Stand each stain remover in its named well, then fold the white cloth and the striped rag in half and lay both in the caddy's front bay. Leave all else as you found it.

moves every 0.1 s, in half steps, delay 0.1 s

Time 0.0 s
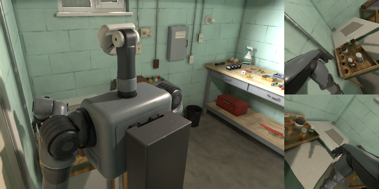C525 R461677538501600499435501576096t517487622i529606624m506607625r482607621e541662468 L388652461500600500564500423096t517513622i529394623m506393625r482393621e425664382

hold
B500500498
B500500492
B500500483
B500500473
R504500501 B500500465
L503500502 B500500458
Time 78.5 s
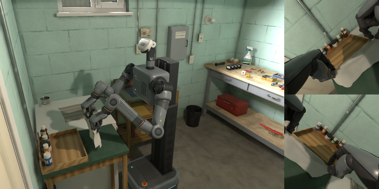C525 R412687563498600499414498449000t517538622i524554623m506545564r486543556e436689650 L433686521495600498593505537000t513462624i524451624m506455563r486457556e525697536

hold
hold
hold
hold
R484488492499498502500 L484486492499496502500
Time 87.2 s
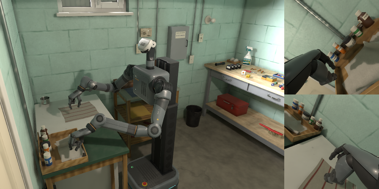C525 R369698622494600496418492443029t517515623i526577625m506544575r487540567e441688704 L404702497476589460583540539004t517468624i525439625m506456575r487460567e521694533

R472506586504498493500 L493516489495498497500
R472508581503500495500 L495518490
R474508578504500498500 L496522491
R474510573 L498522492
R477510570 L500524493
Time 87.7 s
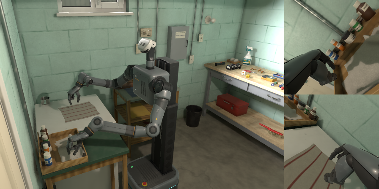C525 R362700645499600499419499441029t517515623i526577625m506544575r487540567e445684714 L402708493479588457584539538004t517468624i525439625m506456575r487460567e519694534

R478510571 L500524496
R478510571 L500524496
R478512568 L500522496
R481510559 L500520496498500499500
R485506545 L500516496
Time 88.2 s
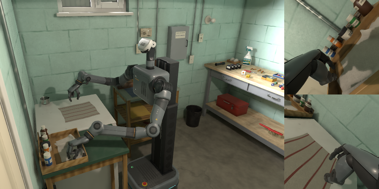C525 R355703664499600500419499441029t517515623i526577625m506544575r487540567e449682720 L402714492479588457584539538004t517468624i525439625m506456575r487460567e520695535

R492504525
L501504498
hold
hold
hold
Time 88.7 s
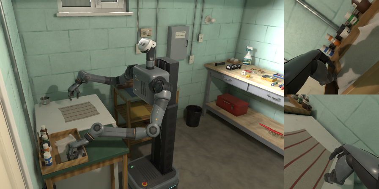C525 R353704671499600500419499441029t517515623i526577625m506544575r487540567e450682721 L402716491479588456584539538004t517468624i525439625m506456575r487460567e520695535

hold
L501500503
L501506505
L501508505
L501506503
hold
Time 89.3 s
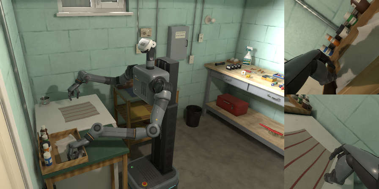C525 R353704670499600500419499441029t517515623i526577625m506544575r487540567e450682721 L402717492479587456584539538003t517467624i525439625m506456575r487460567e520695536

hold
L498506499t501502500
L493506496
L488504493
L482504491t501502501
L478506489
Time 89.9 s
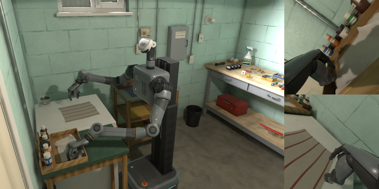C525 R353703671499600500419499441029t517515623i526577625m506544575r487540567e450682721 L401717492479587456584539538004t516468623i525439625m506456575r487460567e519695536

L474506489
L474506489t502499500
L472506488t503498500
L473506486t503497500
L474506489
